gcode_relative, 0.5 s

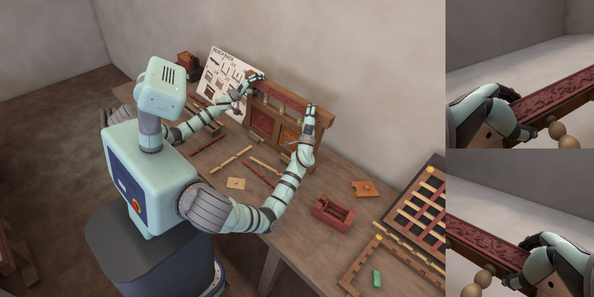R 687 -128 318, 86 50 -1, 0 1 100, 44, tips 13 10 105, 20 66 105, 6 66 105. L 686 139 319, 87 -50 0, 0 0 -100, 44, tips 13 -9 105, 20 -66 105, 5 -66 106. Base. Camera -146 -550 1001, 45 52 -72, 76 -66 0

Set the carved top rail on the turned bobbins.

T1 G91 G1 X-0.2 Y0.5 Z-1.6 A0.0 B0.0 C0.0 S46.9
T1 M100 (thumb) -1.6 -27.3 5.2
T1 M100 (index) 1.5 14.8 2.4
T1 M100 (middle) 0.4 12.9 3.6
T2 G91 G1 X0.1 Y-0.3 Z-0.3 A0.0 B0.0 C0.0 S46.9
T2 M100 (thumb) -1.9 26.9 5.1
T2 M100 (index) 1.0 -13.4 2.1
T2 M100 (middle) 0.3 -13.5 3.2
